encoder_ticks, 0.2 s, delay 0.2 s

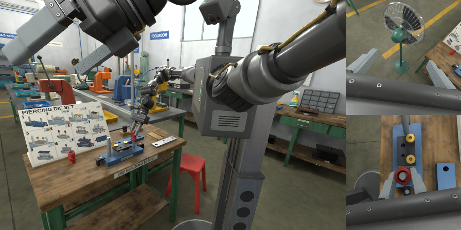R joints 90 54 -121 124 -29 -18 -93, 461 -216 127, 29 47 -84, 85 -53 0, 32. L joints 28 116 14 141 -66 3 -38, 409 449 531, 80 4 -60, -6 -99 -15, 110. Torso joints 801. Base. Camera 237 702 536, -1 -96 -29, -100 -1 6
3069,2664,676,3457,1721,1842,994,32,2366,3365,2203,3653,1302,2084,1611,110,801,0,0,2048

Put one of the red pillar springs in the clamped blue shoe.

2996,2652,676,3410,1776,1829,932,22,2368,3364,2203,3654,1301,2084,1611,110,801,0,0,2048
